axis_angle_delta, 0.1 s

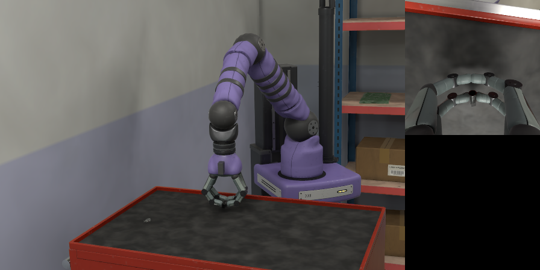R 415 -389 13, -1 0 -100, 51 86 0, 0, tips 18 -7 130, 18 4 130, -18 13 130, -18 -13 129. Camera 1918 -866 571, -94 26 -22, 28 96 -4

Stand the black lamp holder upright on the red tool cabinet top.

position: 0.0 0.0 0.3; rotation: 0.78 0.47 -0.42 0.1; thumb: 0.0 0.4 -0.3; index: 0.0 -0.6 -0.4; middle: 0.0 -0.5 -0.3; ring: 0.0 0.5 -0.3
